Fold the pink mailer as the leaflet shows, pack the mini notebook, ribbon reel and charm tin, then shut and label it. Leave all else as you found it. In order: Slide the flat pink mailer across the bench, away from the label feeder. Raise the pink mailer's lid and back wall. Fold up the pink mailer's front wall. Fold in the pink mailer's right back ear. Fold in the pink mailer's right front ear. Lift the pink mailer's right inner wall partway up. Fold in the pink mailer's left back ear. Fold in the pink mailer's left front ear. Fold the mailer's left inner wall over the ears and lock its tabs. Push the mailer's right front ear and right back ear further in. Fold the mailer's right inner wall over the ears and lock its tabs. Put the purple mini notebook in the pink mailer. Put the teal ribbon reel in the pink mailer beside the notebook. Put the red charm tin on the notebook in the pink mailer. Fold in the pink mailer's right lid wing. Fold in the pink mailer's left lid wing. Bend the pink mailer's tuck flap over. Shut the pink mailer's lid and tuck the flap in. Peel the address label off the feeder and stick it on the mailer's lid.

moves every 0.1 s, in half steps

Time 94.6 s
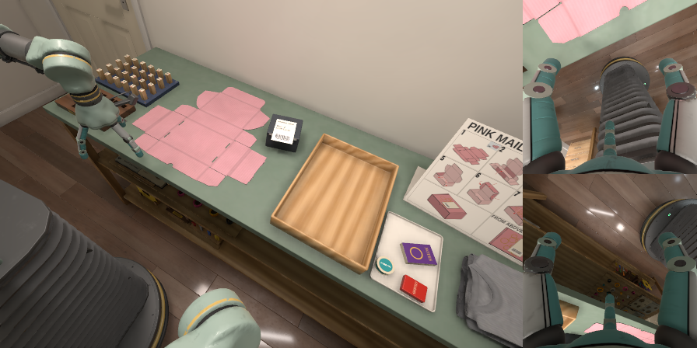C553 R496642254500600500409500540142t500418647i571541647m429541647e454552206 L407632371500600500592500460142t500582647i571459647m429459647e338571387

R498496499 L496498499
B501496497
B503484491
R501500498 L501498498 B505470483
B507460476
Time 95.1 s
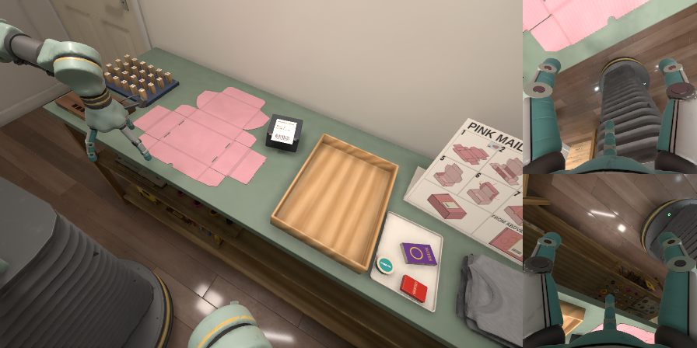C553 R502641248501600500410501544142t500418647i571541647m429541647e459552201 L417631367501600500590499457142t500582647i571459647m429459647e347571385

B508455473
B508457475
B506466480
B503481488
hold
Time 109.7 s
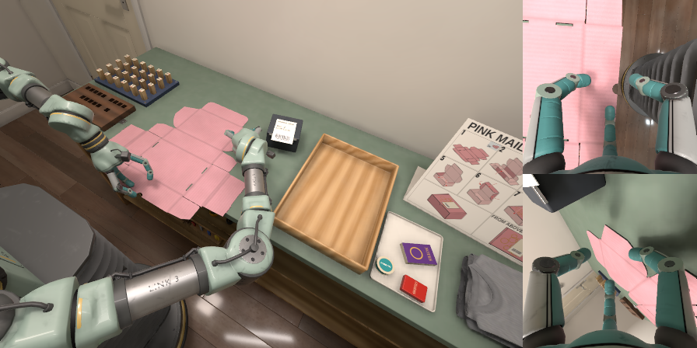C553 R496655405486559580422543455062t500461646i534520647m466520646e502619287 L418659354543588480503476403063t500540646i534480647m466480647e330602396

L499540498
L499536498
L499524498
R497498503
R494498523500506500500 L499504498m499500500
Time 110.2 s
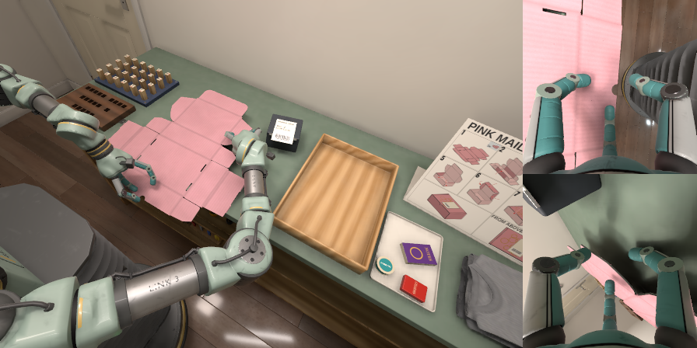C553 R496657405486559580422543455062t500461646i534520647m466520646e501620287 L418666354542588480503476403062t500540646i534480647m467480647e330607396

R487496550500510500500
R482496574500514500500
R477496585500516500500 L498494499
R483496566 L498470499m498499500
R488496536 L497442505503502497500
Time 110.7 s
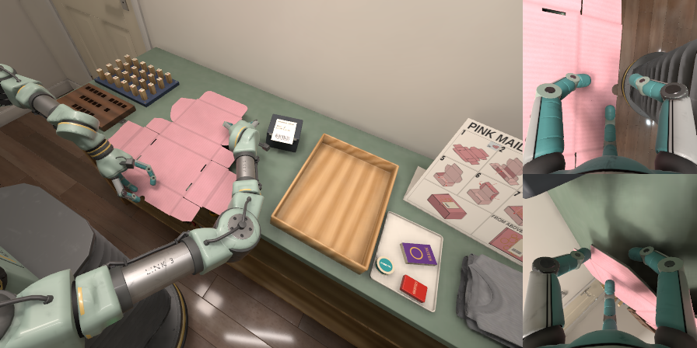C553 R493657418492559580418542461062t500461646i534520647m466520646e495619300 L418665354542588480503476403062t500540646i534480647m467482646e330606396

R495494511501504498500 L489432534514510485500m498498500
L482438570526520472500
L477454602540532459500m500499500
R496496499 L476466620549540449500m501500500
L482484623556544445500
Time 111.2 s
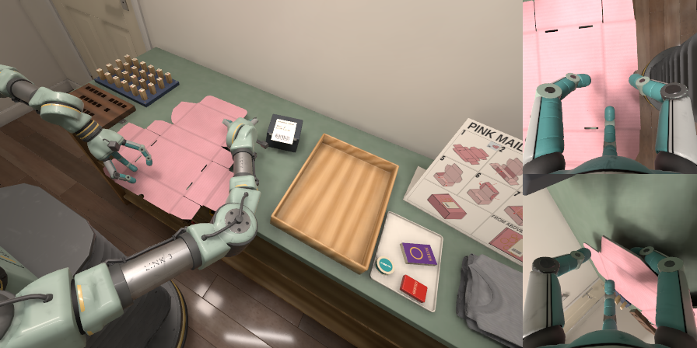C553 R493657420494559581418543462063t500461646i534520647m466520646e494619301 L416654367556582488486495401063t500540646i534480647m465480646e316601396

L488502617557544443500
L494528594556540446500
L499548568548536453500
L500550539536524466500
R499494498501496498500i499501500 L499542518520514480500
